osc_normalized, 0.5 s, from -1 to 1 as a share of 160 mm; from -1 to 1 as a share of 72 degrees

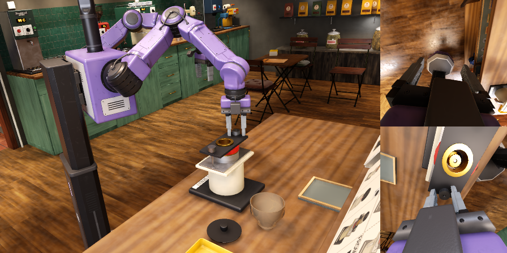R 338 -519 200, 0 0 -100, -76 64 0, 37. L 586 36 253, 0 0 -100, 0 -100 0, 94. Base. Camera -286 -1294 633, 46 80 -38, 85 -52 -8

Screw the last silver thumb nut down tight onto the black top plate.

[0.001, 0.003, 0.004, 0.000, 0.000, 0.775, 0.22, 0.000, 0.000, 0.000, 0.000, 0.000, 0.000, -1.00, 0.000, 0.000, 0.000]
